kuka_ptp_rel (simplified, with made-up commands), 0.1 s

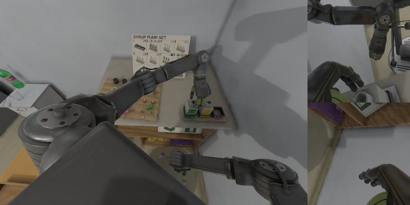R joints 56 2 -126 93 -135 94 -83, 242 -77 686, -36 -56 -75, 91 -4 -40, 96, tips 15 -12 123, 21 106 124, 4 106 125, -13 107 122, -28 104 102. L joints 65 15 -52 53 89 -104 -95, 515 98 927, -2 1 -100, 64 77 -1, 47, tips 15 -15 124, 24 -78 126, 6 -77 125, -10 -41 60, -22 -41 54. Torso joints 463. Base. Head 37 53. Camera 83 46 1423, 47 36 -80, 61 -79 0

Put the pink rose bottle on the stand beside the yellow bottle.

L: PTP_REL {A1 -0.30, A2 2.04, A3 0.75, A4 3.12, A5 0.87, A6 -1.12, A7 1.39}
L: GRIP(46.3)
L: SET_thumb({thumb_x -0.4, thumb_y -1.2, thumb_z 0.0})
